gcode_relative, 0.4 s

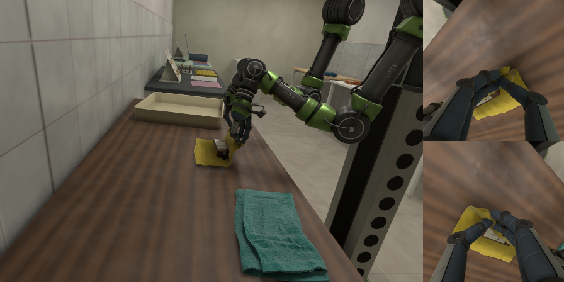R 487 -83 912, -12 9 -99, -65 74 15, 0, tips 0 -8 145, 12 3 147, -12 4 147. L 481 80 918, -13 -10 -99, 63 76 -16, 0, tips 0 15 143, 12 3 145, -12 3 144. Base. Camera 658 933 1249, -8 -92 -37, -99 4 10

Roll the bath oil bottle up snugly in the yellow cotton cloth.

T1 G91 G1 X29.1 Y-2.1 Z-3.2 A0.4 B1.0 C0.5 S0.0
T2 G91 G1 X30.4 Y0.5 Z-2.8 A-0.2 B1.3 C0.0 S0.0
